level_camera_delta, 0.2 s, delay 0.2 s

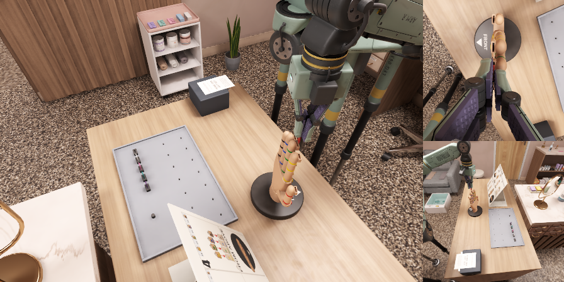R 165 385 379, 1 100 0, -100 1 0, 1. Base. Camera 658, -3 74 67, 100 3 0

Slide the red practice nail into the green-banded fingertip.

R500515500500500500499 B500500500
